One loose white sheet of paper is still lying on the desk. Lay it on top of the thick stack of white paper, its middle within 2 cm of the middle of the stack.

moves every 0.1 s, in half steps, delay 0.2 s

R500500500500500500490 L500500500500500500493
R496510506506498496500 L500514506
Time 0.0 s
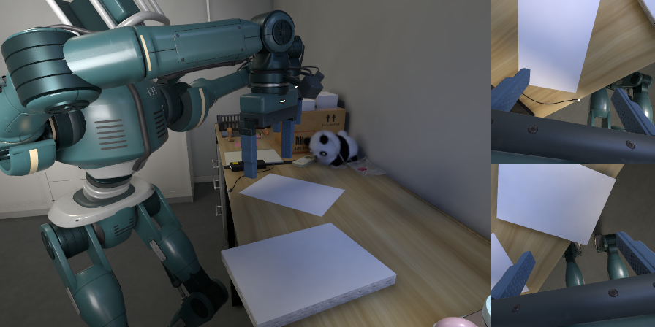C520 R509548374500600500441500419110e442505341 L528552462499600500441500420110e505516530

R489528515515494489482 L503538514500498498489
R482540521521492482500 L504554522498494498500
R478544524525492480490 L504558524498492498493
R476546528529494480500 L506558526498494496500
R474548530531494480490 L506558524500494496493
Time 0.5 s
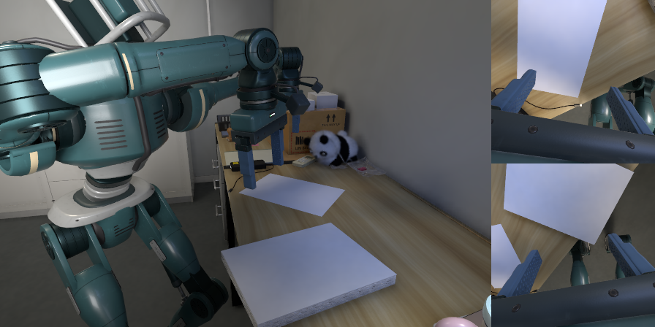C520 R506555378510599511445515418086e438509334 L528560465500600499443499418091e504522533

R470548532531494480500e474536470 L504560524500492496500e473540520
R468546534529496480490e453556455 L504560524498492496493e470534522
R464546535531498480500e449570458 L506560526498492496500
R464548535533498482489e449572464 L506558522498492496497e471526516
R467546537531500482500 L503560520498492498500e471514516
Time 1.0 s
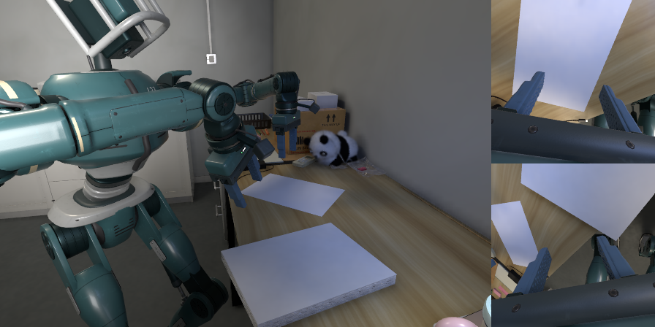C520 R498568387527588538455547424062e426522320 L530577472503600498449500414075e497535539

R467546541531502482489 L503562518498492496500
R465550541531504484500 L503564516498492496500
R467548543531504482500 L503562512498492496500
R467548545529506482500 L503562508e494488504
R469548546529510484500 L500562504500496498500e502480502
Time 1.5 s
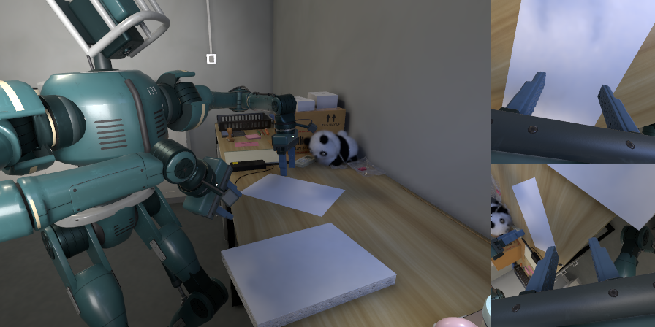C520 R489581397542567561465574442042e412541313 L531594477507600496456500410072e490541543

R473550548529512484500 L500556502e508484497
R478552550529514482500 L500544500e510486495
R482552551527516482500 L500526500
R488554551525518482500 L500510500
R494556551523518482500
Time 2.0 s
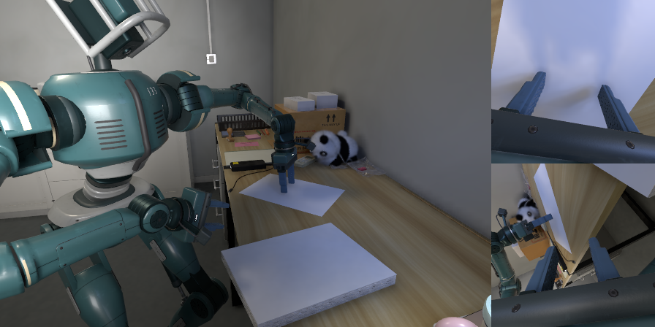C520 R482594411558541571474591468042e401563315 L531608478508600497458500409072e490537543

R500554548521520482500e427616602
R503548544517520485500e430598607
R507542536513518489500e445572596
R506530522508512493500
R503514510
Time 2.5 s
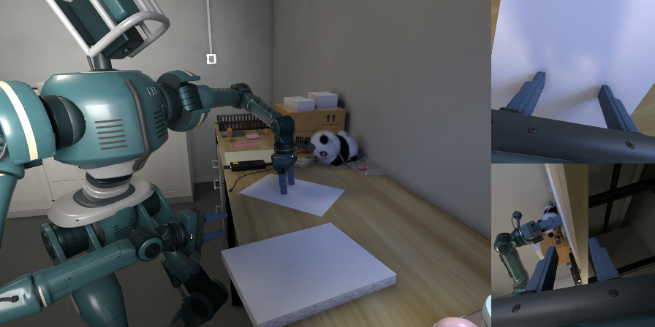C520 R482608424574517565486599491042e383594339 L531609478508600497458500409072e490537543

hold
hold
hold
L500506500
L500514500
L500514500
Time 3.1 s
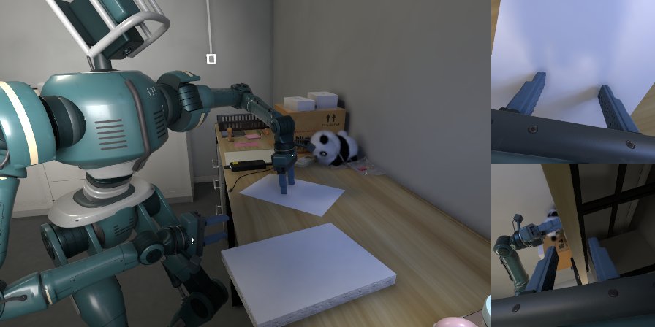C520 R482611426577514562487599493042e379599347 L531609478508600497458500409072e490537543

L500512500
L500510500
L500508500
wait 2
L500506498500498500500
L497506492500494500500
L495506482498488500500
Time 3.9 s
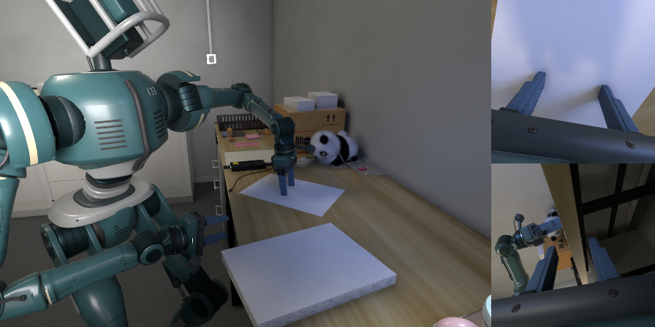C520 R482611425577514562487599493042e379599347 L531610478508600497458500409072e491537543

L490504473498480502500
L487504465500476502500
L485504455500470502500
L480504449498466500500
L480504447498464500500
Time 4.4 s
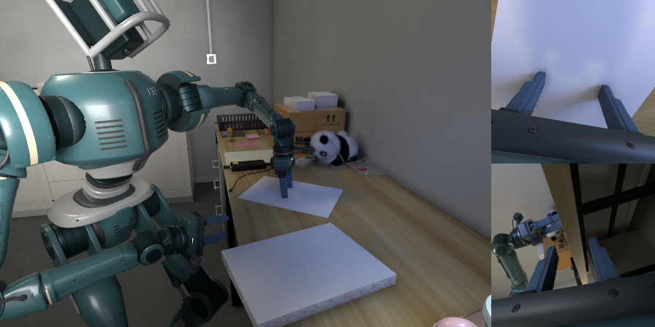C520 R482611425577514562487599493042e379599347 L530610473508600498471501404072e496535540

L480504447498464502500
L480504447498464502500
L478504449498464502500
L476504452498462502500
L474504452498462502500
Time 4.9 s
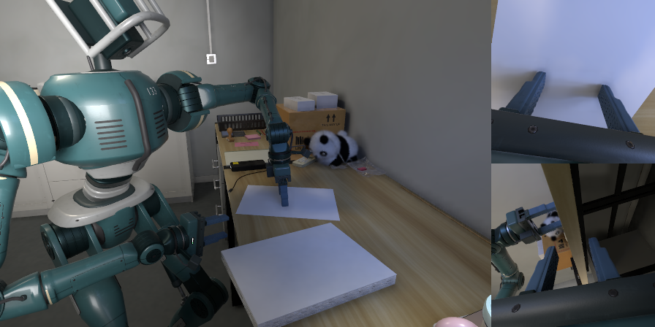C520 R482611425577514562487599493042e379599347 L525610459509600501503501400072e509530528

L471504454498464500500
L467504456498464500500
L463504459498464502500
L461504463498464502500
L462504469498468500500
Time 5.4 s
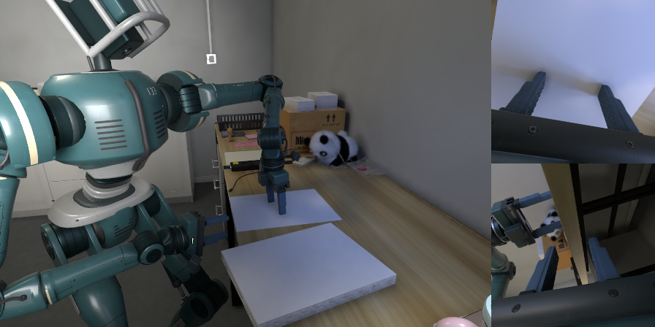C520 R482611426577514562487599493042e379599347 L518610447508600504537501407072e519528514

L464504475498474500500
L471504482498480502500
L477504490500484502500
L486504495
hold
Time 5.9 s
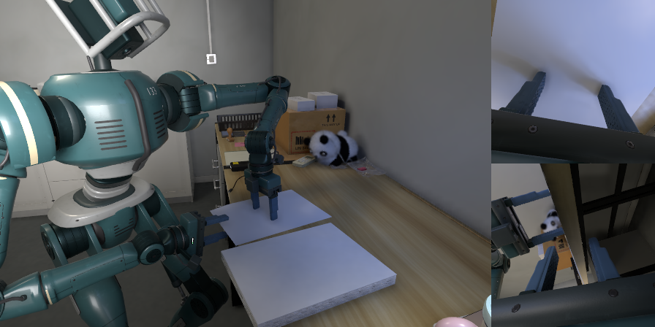C520 R482611425577514562487599493042e379599347 L509610439506600506560501420072e524529504

hold
R500500500500500500460 L498500500
R500500500500500500460 L498480502500502500500
R500500500500500500462 L500456506
L506440522500506498500
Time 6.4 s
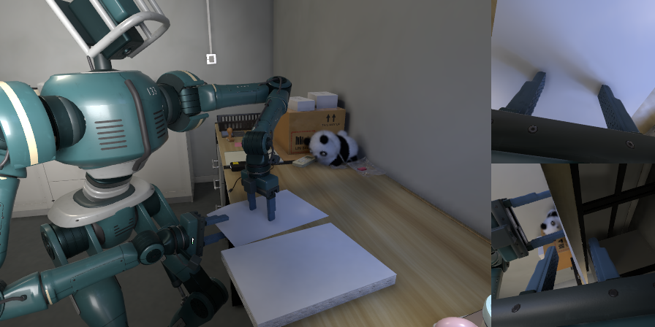C520 R482611425577514562487599493038e379599347 L508610438506600506563501422072e524529502

L511438541500508500500
L517448563500508500500
L520462579500510500500
L522470587502512500500
R502502500 L523472589502512500500
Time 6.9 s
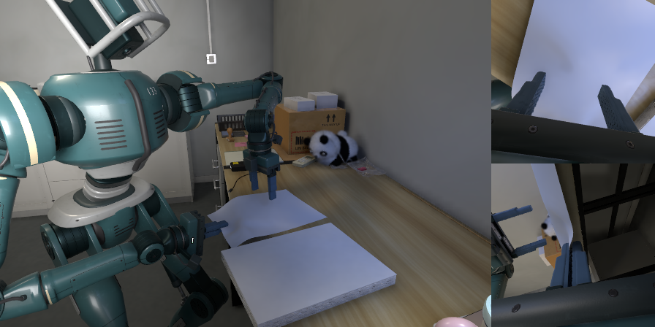C520 R482610426577514563488599493002e379599347 L510596447507600505558500419072e517526517

R508488501 L523474591502512498500
R515470507500502500500e502512524 L523474591502512498500
R523450512e503520542 L523474591502512500500e408544555
R527436514500500500500e513522547 L523472589502510500500e413544542
R533422518 L524474588502508500500e422538532
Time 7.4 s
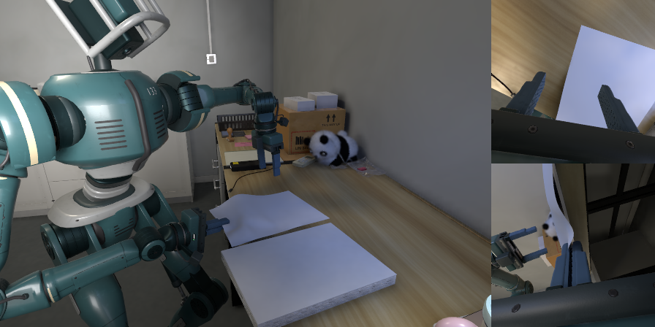C520 R484607426577514562488599493002e380600349 L515588471507600504548500413072e493535541

R538412519 L522474587502508500500e431522523
R542408521500502500500 L520476577502506500500e445498518
R544406523 L517480567e455484515
R546408523498502502500 L514486553e467480510
R548410525498504502500 L511490539e473480510
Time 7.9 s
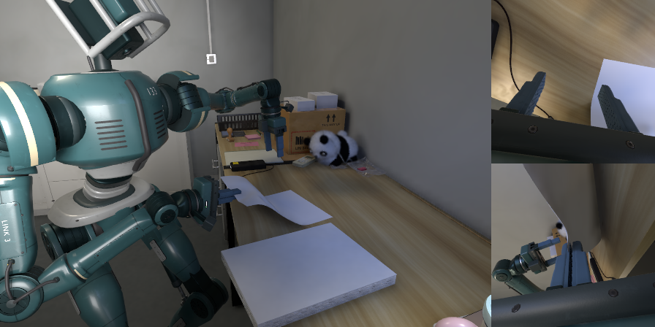C520 R493586431577514562487599493002e390605361 L521581494507600503541500409072e473542550

R550410524500504502500 L505494520e486486505
R550412524498504504500e601466533 L502498506
R550412524e602454527
R550412526498502502500e601442515
R552414526500504502500e604424490 L500500500
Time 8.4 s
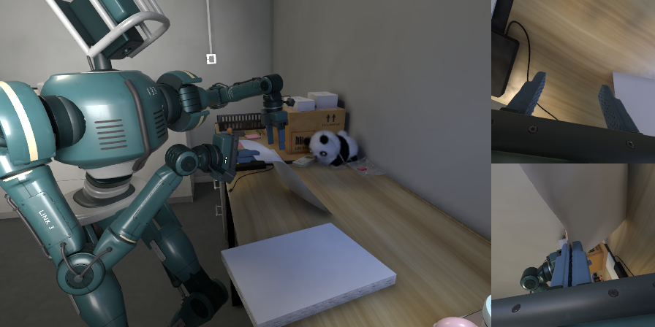C520 R506561438579517560485599492002e416601373 L523578503507600504541500409072e467538552

R554416520500504502500e602408470
R560420502498504502500e589396453
R565428477498504502500e570390437
R562450447498502502500e540402421 L500500500500502500500
R560474421498502504500e513434427
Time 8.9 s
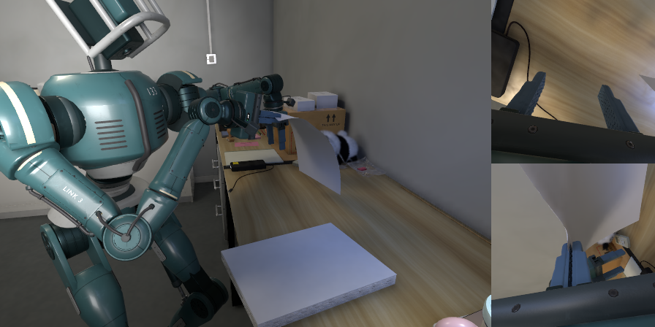C520 R521537443580520557482598491002e443579369 L523578503507600504541501409072e467538552

R555492408500504504500
R549500404500504502500
R547504404498504502500
R547504404
R547504406498502502500
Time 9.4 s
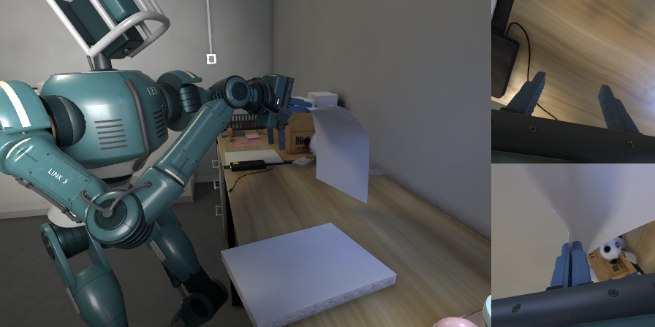C520 R537530423581523554478597491002e447563352 L523578503507600504540501408072e467538552

R545504406
R540504417500502502500e497488486
R535504429
R528504448498502500500
R521502460
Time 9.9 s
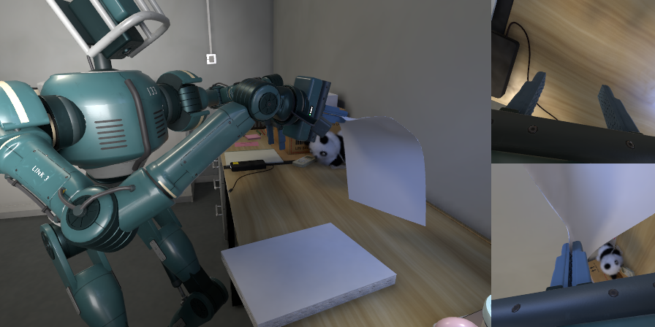C520 R549531398581525553477597491002e445557344 L523578503507600504540501408072e467538552

R511502479
R504500494
hold
hold
R500500500
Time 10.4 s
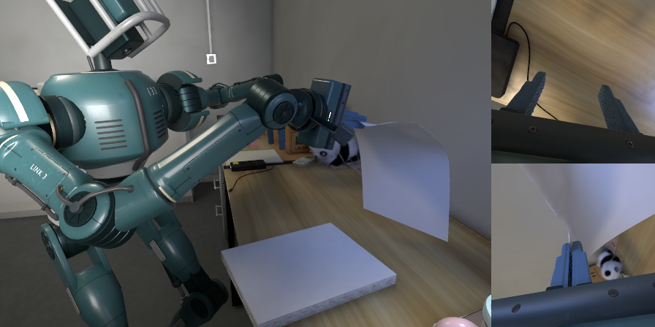C520 R554532389582525552476597490002e445555344 L523578503507600504540501408072e467538552

hold
hold
hold
hold
hold
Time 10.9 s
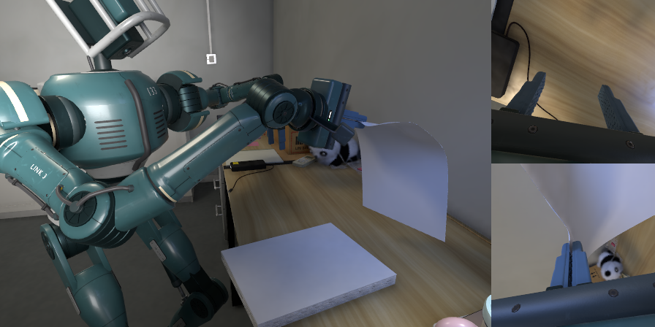C520 R554532389582525552476597490002e445555344 L523578503507600504540501408072e467538552

hold
hold
hold
hold
R483520493500500502500
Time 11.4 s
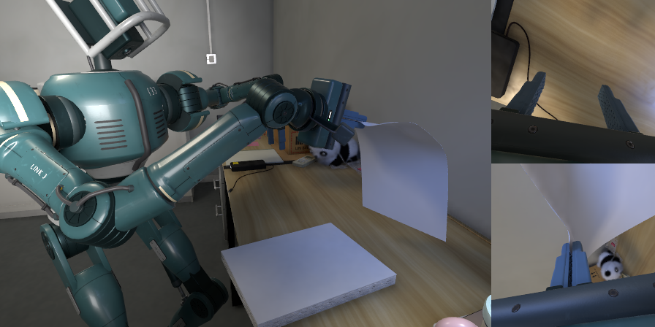C520 R554532389582525552476597490002e445555344 L523578503507600504540501408072e467538552

R467540486
R455556481500500504500
R449564482498498504500
R442570480498498506500
R440572478498498506500
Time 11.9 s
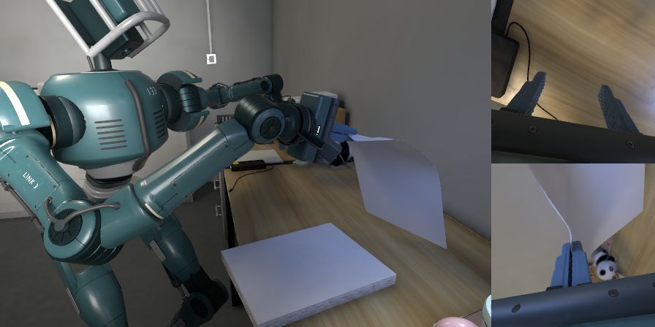C520 R548539386582526552475596490002e439561340 L523578503507600504540501408072e467538552

R442572478496500506500
R442572478496500506500e437544483
R440572476498498506500
R440572476498498506500
R442572476498500506500
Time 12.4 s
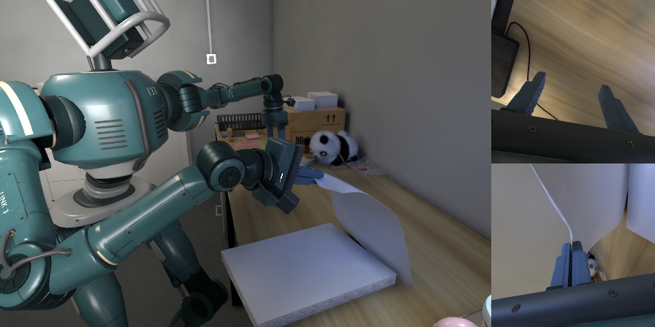C520 R532558380580532551470595488002e423574333 L523578503507600504540500408072e467538552

R442574478499500508500
R440574478497498508500
R440572478
R442570478498500504500
R444568476498500504500
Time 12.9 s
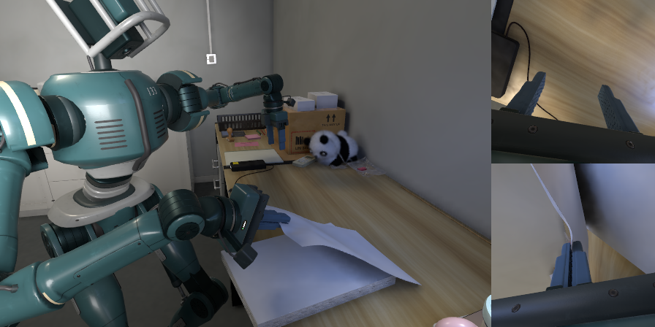C520 R515579374578537551465593486002e403582329 L523578503507600504540501408072e467538552

R450560480498500504500
R459552483
R467540488
R477528492
R488514495
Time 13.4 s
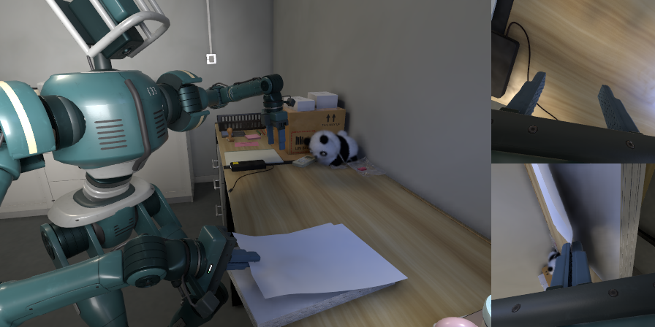C520 R501596368577540550462591485002e385584328 L523578503507600504540501408072e467538552

hold
hold
hold
R500500500500500500514
hold
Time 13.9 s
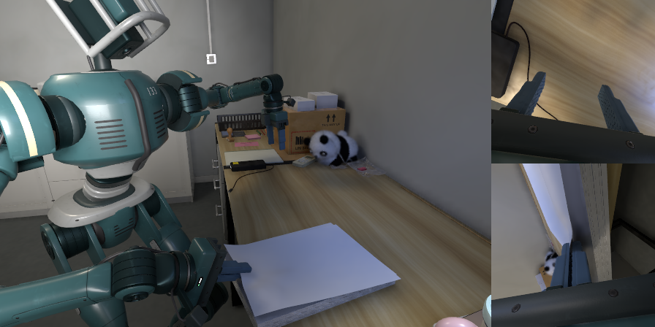C520 R498599367577540550462591485002e381584328 L523578503507600504540501408072e467538552

hold
hold
R490506495
R473506486
R454498473
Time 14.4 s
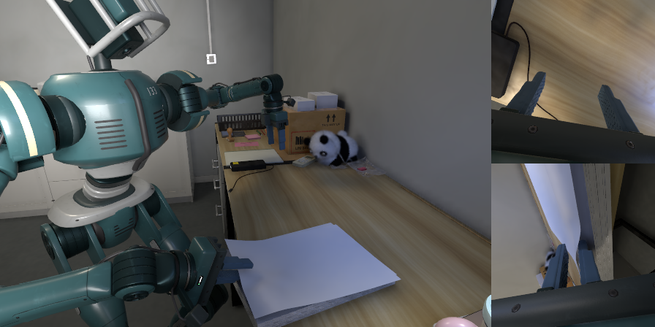C520 R498599367577539550463592485015e382584328 L523578503507600504540501408072e467538552

R439488462
R441470464
R452450471
R462446479
R473454484
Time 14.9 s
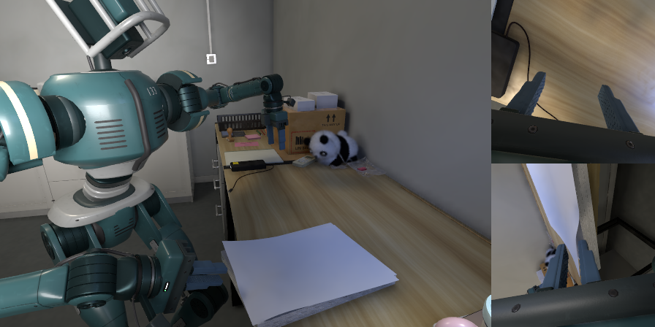C520 R485594360577540550462591485016e369578324 L523578503507600504540501408072e467538552

R483470491
R494486496
hold
hold
hold
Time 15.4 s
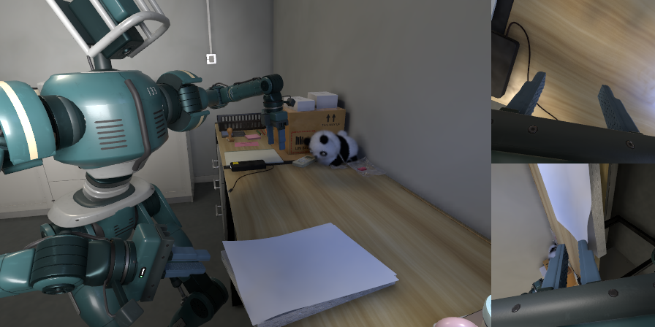C520 R479586357576540550462591485016e363571321 L523578503507600504540501408072e467538552

hold
hold
hold
hold
hold
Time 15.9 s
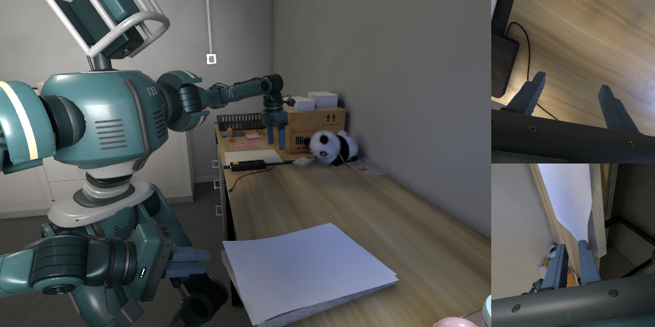C520 R480586357577540550462591485016e363571321 L523578503507600504540501408072e467538552

hold
hold
hold
hold
hold
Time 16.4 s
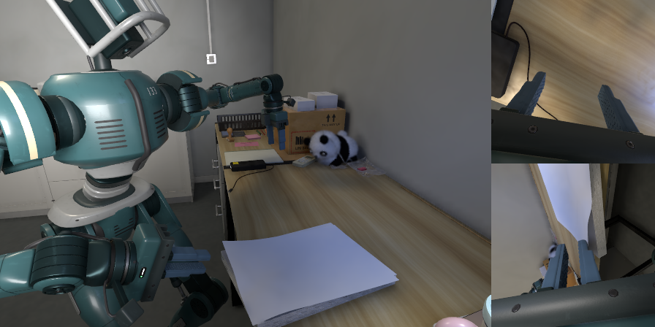C520 R480586357577540550462591485016e363571321 L523578503507600504540501408072e467538552

done
